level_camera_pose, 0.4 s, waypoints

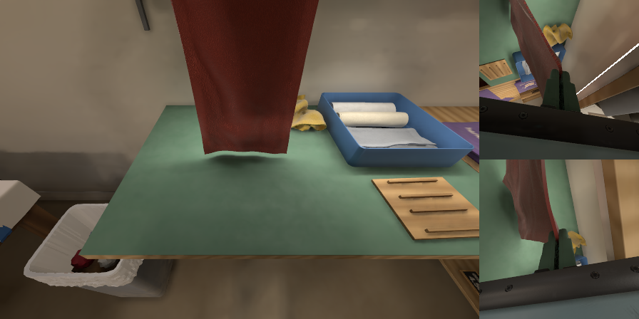R 126 -11 418, -34 79 51, 1 -54 84, 3. L -116 -8 422, 57 69 44, 0 -54 84, 3. Base. Head 0 45. Camera 414, 0 71 71, 100 0 0
R532497354466579551501446584003 L471498355557569544500446584003 B500500500 E500500

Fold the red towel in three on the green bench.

R532504350466581548501449586001 L471502351557571541500450586004 E500499
